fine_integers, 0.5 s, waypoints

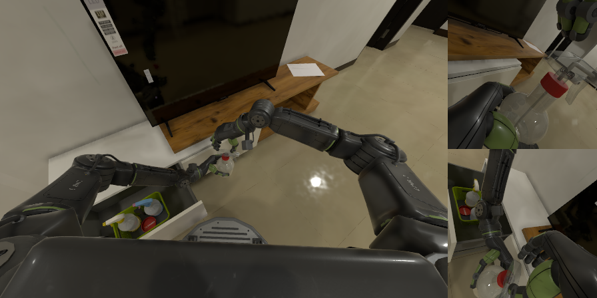R 435 11 643, 0 -1 -100, 23 97 -1, 43, tips 15 18 124, 21 76 125, 4 75 125, -13 76 122, -27 78 110. L 438 -3 488, -6 -94 -34, -100 6 1, 65, tips 13 -7 124, 21 -88 125, 4 -87 125, -12 -88 122, -27 -86 110. Base. Camera 93 3 1139, 57 2 -82, 4 -100 0
43471,1134,64331,3606,31185,-159,4250,1500,1801,12425,2099,7556,12548,377,7547,12518,-1273,7560,12176,-2729,7809,10965,43767,-268,48832,14128,-14893,9837,6526,1337,-703,12390,2061,-8766,12521,366,-8691,12521,-1245,-8799,12161,-2742,-8615,10953,0,0,0

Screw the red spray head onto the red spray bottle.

43523,887,64311,-11171,29410,-57,4235,1489,1813,12425,2101,7538,12546,380,7569,12579,-1272,7566,12173,-2726,7826,10964,43783,-242,48892,14127,-14900,9842,5081,1602,-3332,12107,2065,-7633,12537,379,-7741,12408,-1239,-8510,12157,-2743,-8578,10962,-8,2,-1
